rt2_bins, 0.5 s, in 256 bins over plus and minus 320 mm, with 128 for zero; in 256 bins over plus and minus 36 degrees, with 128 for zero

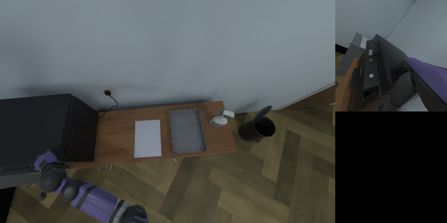R 180 575 1085, 9 26 -96, 32 91 28, 93, tips 15 -10 122, 21 104 119, 4 106 123, -12 105 119, -28 101 99. Base. Camera 256 7 1773, 36 4 -93, 12 -99 0

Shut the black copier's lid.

0 126 122 141 130 127 128 0 128 128 128 128 128 128 128 128 128 128 128 128 128 128 128 128 128 128
